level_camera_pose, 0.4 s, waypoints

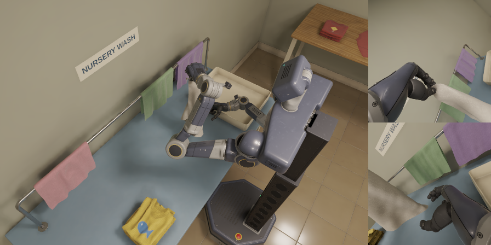R 180 1267 1042, -66 26 -70, -73 -2 68, 62, tips 15 8 124, 23 85 125, 7 86 126, -10 40 66, -21 39 60. L 60 855 939, -34 82 46, 8 52 -85, 0, tips 15 -35 125, 24 -49 125, 8 -49 126, -10 -43 56, -22 -42 51. Base. Camera 2218, 2 79 61, 100 -3 0
R545817511434526430427498568062t500500500i500500500m500500500r500500500l500500500 L515714485466582546508552415000t500500500i500500500m500500500r500500500l500500500 B500500500

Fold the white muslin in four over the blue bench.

R545817511434526430427498568063i501500501 Lt502477492i497509496m497511494
